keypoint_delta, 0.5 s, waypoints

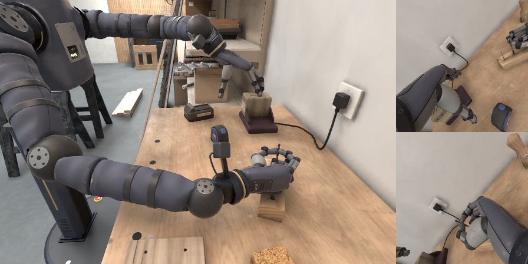R 190 283 411, 45 -4 89, 89 2 -45, 0, tips 17 37 106, 19 52 109, 6 45 62, -10 43 56, -22 42 51. L 127 218 624, 14 99 -3, -96 14 24, 96, tips 15 12 123, 21 -106 124, 4 -106 125, -13 -107 122, -28 -104 102. Camera 1269, 0 49 87, 100 1 0

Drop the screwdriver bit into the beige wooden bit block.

R500500500492499504508500497t501492500i498512499m500498509r501498504l500498504 L500500500t500500500
